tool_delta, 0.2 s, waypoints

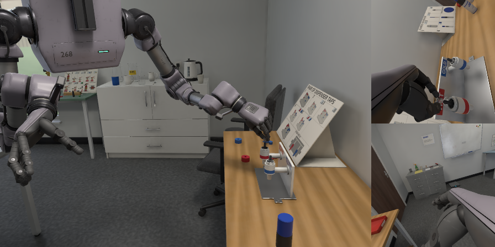R -287 236 530, 64 67 -38, -53 2 -85, 96, tips 15 -12 123, 26 105 124, 5 106 125, -16 106 122, -40 102 103. L 277 366 958, 49 86 14, -54 17 82, 2, tips 14 -34 124, 21 -59 126, 5 -44 66, -12 -41 59, -27 -39 54. Base. Camera 525, -1 30 95, 100 5 0

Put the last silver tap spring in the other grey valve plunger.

R500500500 L503502506502500499498t501493498i500507498m500500501r500500499l500500499
